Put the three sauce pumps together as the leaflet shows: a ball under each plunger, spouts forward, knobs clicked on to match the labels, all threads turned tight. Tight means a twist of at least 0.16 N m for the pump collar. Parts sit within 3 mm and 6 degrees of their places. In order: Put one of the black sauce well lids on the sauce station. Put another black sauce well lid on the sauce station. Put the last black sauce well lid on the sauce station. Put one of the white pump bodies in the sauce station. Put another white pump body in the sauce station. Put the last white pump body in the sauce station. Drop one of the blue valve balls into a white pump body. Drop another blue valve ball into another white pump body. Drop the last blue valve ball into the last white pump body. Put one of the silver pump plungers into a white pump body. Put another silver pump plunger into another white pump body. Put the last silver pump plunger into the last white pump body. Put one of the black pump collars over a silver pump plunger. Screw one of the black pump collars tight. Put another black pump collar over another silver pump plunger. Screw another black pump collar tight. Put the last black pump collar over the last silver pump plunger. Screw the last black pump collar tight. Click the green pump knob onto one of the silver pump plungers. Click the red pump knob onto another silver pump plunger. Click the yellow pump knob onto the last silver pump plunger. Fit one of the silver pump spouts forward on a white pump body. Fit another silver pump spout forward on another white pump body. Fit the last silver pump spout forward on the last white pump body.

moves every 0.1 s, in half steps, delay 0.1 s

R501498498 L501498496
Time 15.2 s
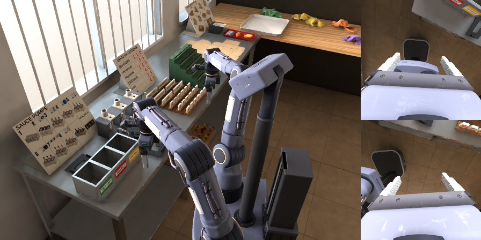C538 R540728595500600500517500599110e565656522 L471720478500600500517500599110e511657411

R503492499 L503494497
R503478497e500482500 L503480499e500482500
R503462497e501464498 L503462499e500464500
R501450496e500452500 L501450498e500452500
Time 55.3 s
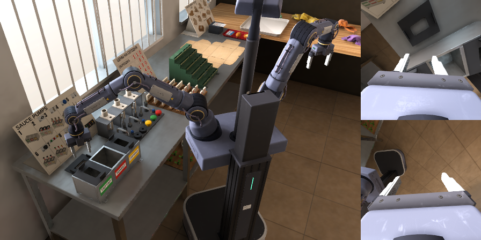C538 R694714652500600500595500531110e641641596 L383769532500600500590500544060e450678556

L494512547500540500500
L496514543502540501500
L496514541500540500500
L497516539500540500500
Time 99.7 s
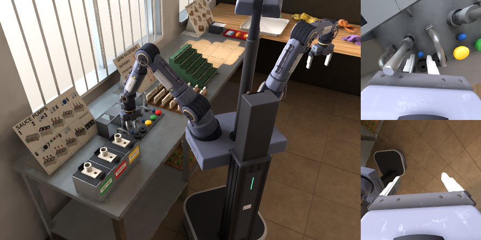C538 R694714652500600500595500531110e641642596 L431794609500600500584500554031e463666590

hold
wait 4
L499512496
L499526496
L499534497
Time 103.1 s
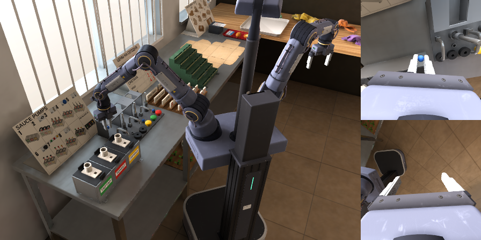C538 R694714652500600500595500531110e641642596 L403769578500600500571499570016e464660573

L457482396500486500500
L464482395500486500500
L473482393499486502500
L482482392499486502500
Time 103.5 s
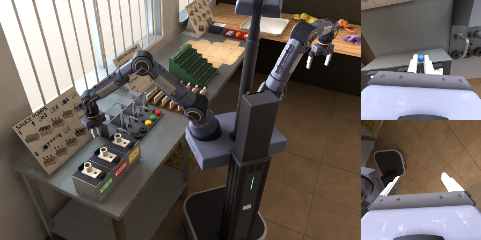C538 R694714652500600500595500531110e641642596 L394765557500600500564500577016e460664567

L492482389500486500500
L499482387500486500500
L506482386498486499500
L511482388498486499500
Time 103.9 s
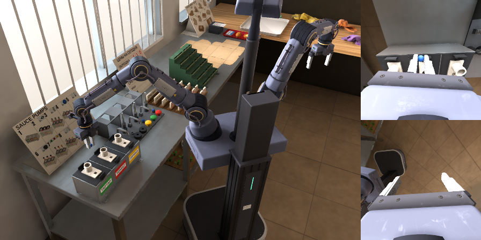C538 R694714652500600500595500531110e641642596 L392762534500600500556500583016e458667559

L514484393500486500500
L513488395499486502500
L509498419499490502500
L507506443500494500500
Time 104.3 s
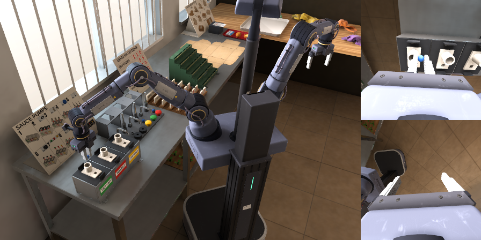C538 R694714652500600500595500531110e641642596 L395759513500600500547500588016e456669551

L504508470
hold
hold
L502498501
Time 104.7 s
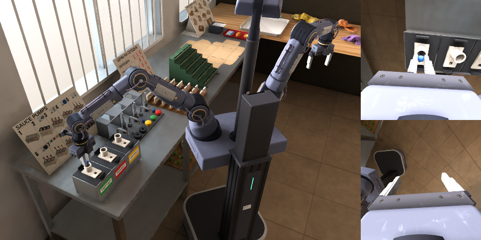C538 R694714652500600500595500531110e641642596 L395760507500600500546500589016e455672548

hold
hold
hold
L502498501
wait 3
L501506503
L501512503
L499516502
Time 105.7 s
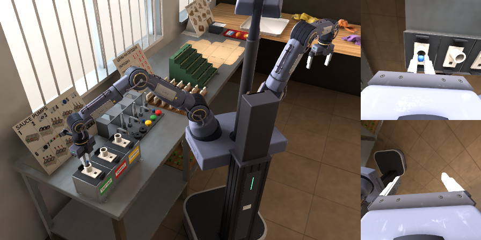C538 R694714652500600500595500531110e641642596 L395761507500600500546500589016e455672548

L499514502500500500514
L499510502
L502502501
hold
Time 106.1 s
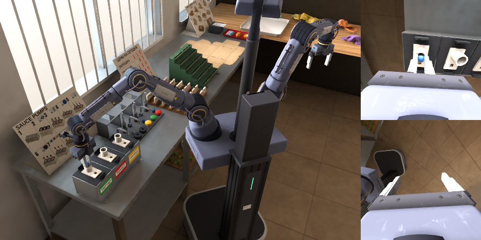C538 R694714652500600500595500531110e641642596 L395764508500600500546500589016e454673548

hold
hold
hold
hold
hold
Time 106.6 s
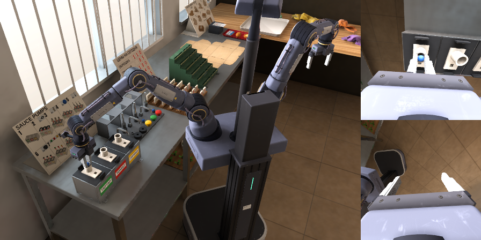C538 R694714652500600500595500531110e641642596 L395764508500600500546500589030e454673548

hold
hold
hold
hold
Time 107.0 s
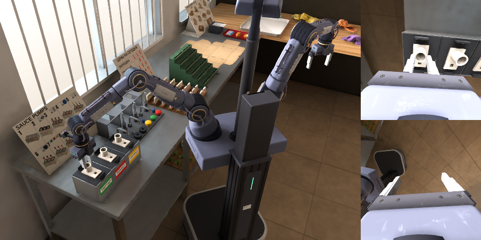C538 R694714652500600500595500531110e641642596 L395764508500600500546500589030e454673548

L504482512
L512466527500502500500
L522466558500506500500
L534480586500512500500
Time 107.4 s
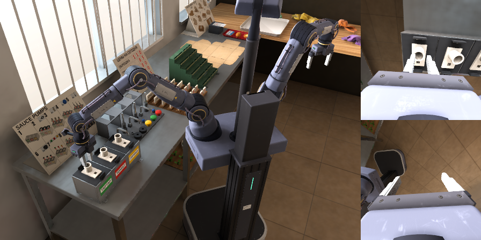C538 R694714652500600500595500531110e641642596 L396760510500600500546500589030e456670549

L539492602500514500500
L542498605500512500500
L542502605500512500500
L541504607500512500500
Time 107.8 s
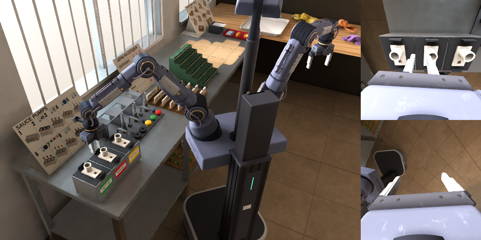C538 R694714652500600500595500531110e641642596 L403758529500600500553500585030e465660557

L541504607501512498500
L542504605501512498500
L540502605501512498500
L541504607500512500500
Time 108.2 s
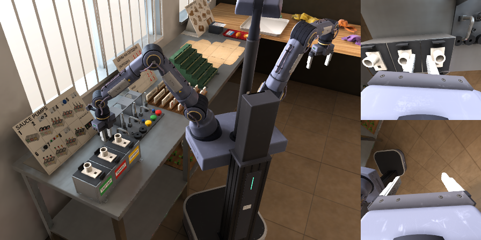C538 R694714652500600500595500531110e641642596 L412759551500600500561500580030e473653561

L541504607500512500500
L542504605502510501500
L540504605503510499500
L541504607501512498500
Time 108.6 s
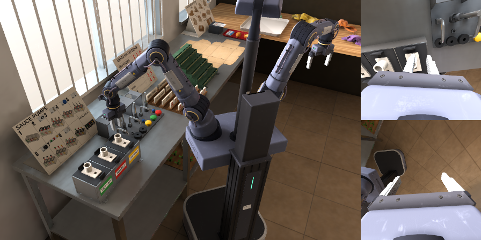C538 R694714652500600500595500531110e641642596 L420760573500600500567501574030e478650564

L540504605500512500500
L540504605500512500500
L541502603500512500500
L542504605500512500500
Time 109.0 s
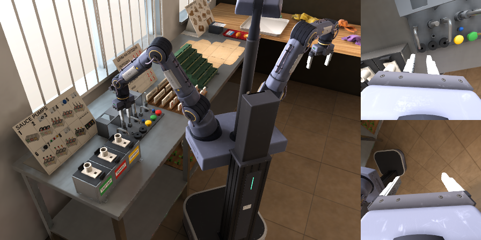C538 R694714652500600500595500531110e641642596 L429761595500600500573500569030e479649568

L542506605502512501500
L540510605503512499500
L541520603501514498500
L536534593500514500500
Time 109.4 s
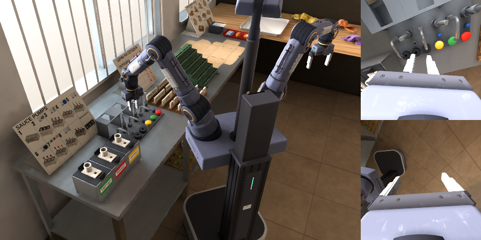C538 R694714652500600500595500531110e641642596 L437763617500600500578500562030e478651576

L531560581502512501500
L525580564502508501500
L514596534
L506600513500502500500
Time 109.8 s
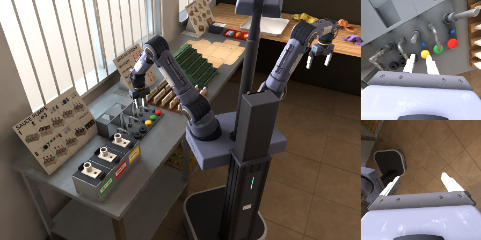C538 R694714652500600500595500531110e641642596 L444774634500600500583500555030e473658590

L501588498
L499564497
L499532496502500501500
L501512496
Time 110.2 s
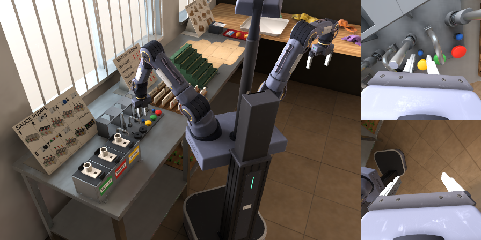C538 R694714652500600500595500531110e641642596 L445792636500600499584500555030e468668600

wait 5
L499498497
hold
hold
hold
L501512496
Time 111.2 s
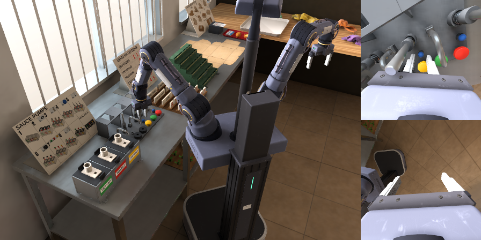C538 R694714652500600500595500531110e641642596 L444793636500600500584500555030e467669601

L501526496
L501534496500502500500
L501532498
L501520498
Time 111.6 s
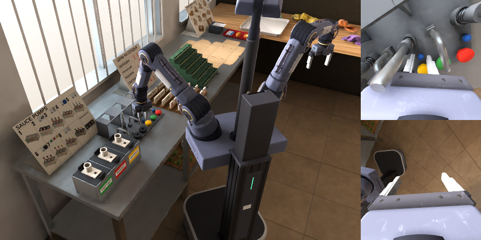C538 R694714652500600500595500531110e641642596 L445799636500600500584500554030e465672603

hold
hold
L501498498500500500479
hold
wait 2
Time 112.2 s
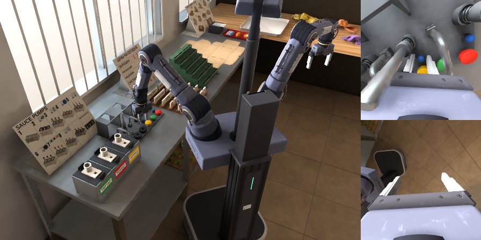C538 R694714652500600500595500531110e641642596 L445800636500600500584500554030e465673604

hold
hold
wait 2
L501478498
L499454496
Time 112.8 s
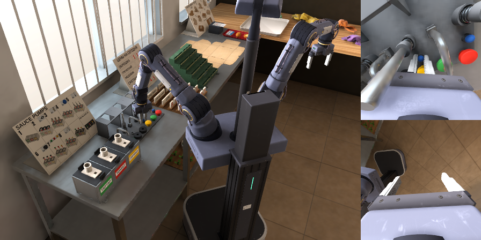C538 R694714652500600500595500531110e641642596 L445800636500600500584500554016e465673604

L493428489502496501500
L486416478500494500500
L473410457500490500500
L460422438501488498500
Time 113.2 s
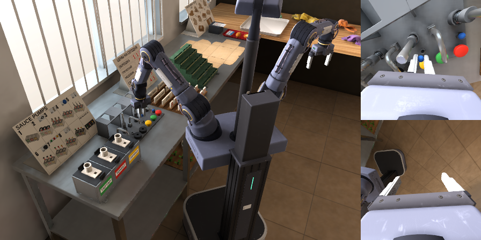C538 R694714652500600500595500531110e641642596 L443787634500600500583500556016e469664596

L446438418501486498500
L440456410498484499500
L437466400498484499500
L442472399500486500500
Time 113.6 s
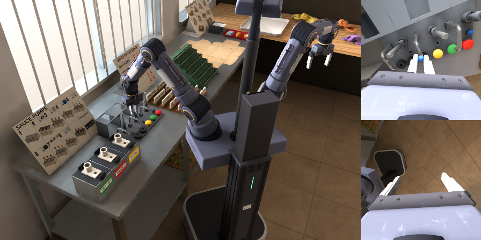C538 R694714652500600500595500531110e641642596 L433774619500600500577500564016e471657582

L444474398500486500500
L448474393499486502500
L456474394500486500500
L461474393500484500500
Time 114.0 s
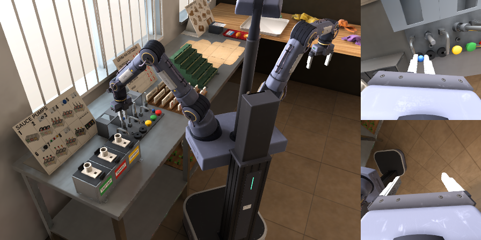C538 R694714652500600500595500531110e641642596 L421769598500600500570500571016e471655573

L465474388500484500500
L469474388500486500500
L474474385499486502500
L480474385497484501500
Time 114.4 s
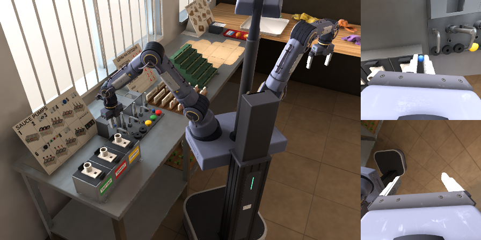C538 R694714652500600500595500531110e641642596 L414764576500600501562499578016e472654565

L487474385498484499500
L489476386500486500500
L490480382500484500500
L491488391500484500500
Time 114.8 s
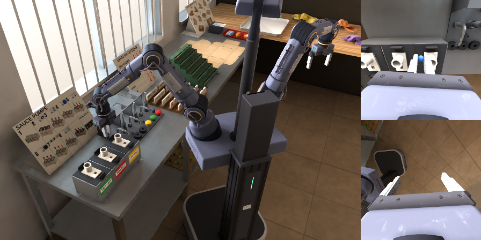C538 R694714652500600500595500531110e641642596 L410759552500600500554500584016e472653560

L493506415500488500500
L497524446500494500500
L500522477
hold
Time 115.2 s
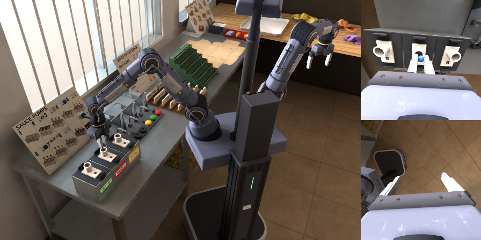C538 R694714652500600500595500531110e641642596 L408760534500600500546499589016e468657557

hold
hold
hold
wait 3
L499512502
